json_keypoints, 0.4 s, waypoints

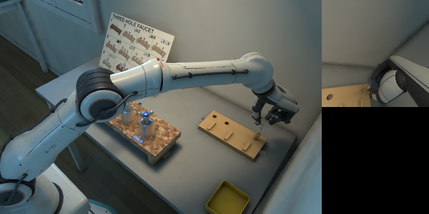R 773 -419 140, 0 1 -100, 82 -58 0, 28, tips 22 42 176, 34 91 178, 9 91 178, -14 57 93, -30 56 84. Base. Camera 86 -519 777, 54 47 -70, 66 -76 -1
{"arm": {"points": [772.7, -419.3, 259.5, 753.0, -404.7, 139.6, 792.5, -432.5, 139.5], "thumb": [21.6, 41.8, 176.5], "index": [34.0, 91.4, 177.6], "middle": [9.0, 91.4, 177.8], "ring": [-13.7, 57.0, 93.4], "little": [-30.3, 55.6, 84.1]}, "base": [0.0, 0.0, 0.000]}

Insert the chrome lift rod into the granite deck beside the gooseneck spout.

{"arm": {"points": [771.2, -417.6, 228.7, 751.6, -403.1, 108.8, 791.0, -430.8, 108.7], "thumb": [21.6, 41.6, 176.5], "middle": [9.0, 91.6, 177.9], "ring": [-13.7, 57.0, 93.5], "little": [-29.9, 55.6, 83.4]}, "base": [-0.1, 0.0, 0.000]}
